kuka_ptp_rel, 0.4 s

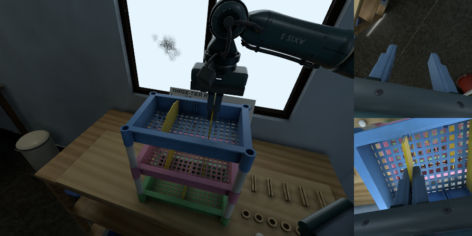R joints 108 57 -87 113 -74 102 -85, 398 -241 419, 1 0 -100, 60 80 0, 2. L joints 126 65 -114 113 -73 93 -65, 401 303 392, 1 0 -100, -94 35 -1, 50. Torso joints 484. Base. Head -22 37. Camera 110 -32 666, 75 -29 -60, -37 -93 0

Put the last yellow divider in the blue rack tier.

R: PTP_REL {A1 -2.25, A2 0.80, A3 -0.84, A4 1.52, A5 -2.16, A6 -2.14, A7 0.13}
R: GRIP(0.0)
